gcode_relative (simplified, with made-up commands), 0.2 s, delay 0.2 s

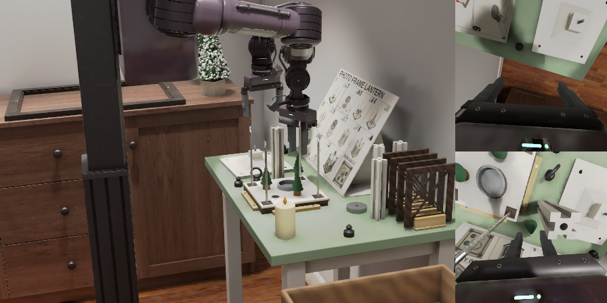R 438 89 89, 1 0 -100, -43 90 -1, 34. L 412 375 136, 0 0 -100, -97 -23 0, 110. Base. Camera -124 -1646 682, 19 93 -31, 98 -21 -4

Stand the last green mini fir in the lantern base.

T1 G91 G1 X-0.6 Y-0.2 Z-9.9
